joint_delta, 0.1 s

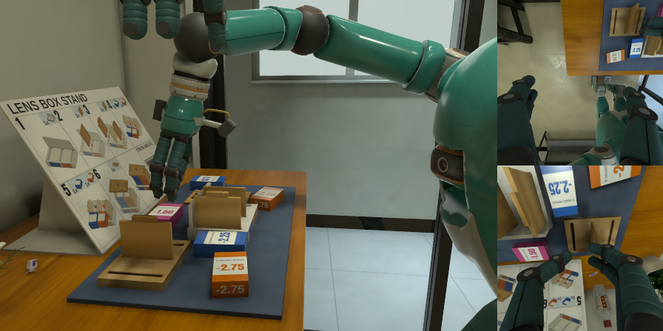R joints 140 25 -94 67 104 -74 -24, 588 109 879, 22 7 -97, -8 100 6, 23, tips 0 -21 146, 12 19 147, -12 20 147. L joints 164 90 -98 91 -61 115 -52, 454 340 1102, 0 0 -100, 0 -100 0, 126, tips 0 75 145, 12 -74 147, -12 -74 147. Torso joints 328. Base. Camera 334 662 1070, 21 -94 -25, -98 -22 -1

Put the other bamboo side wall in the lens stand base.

R485412513340504477430501t500500500i500501500m500500500
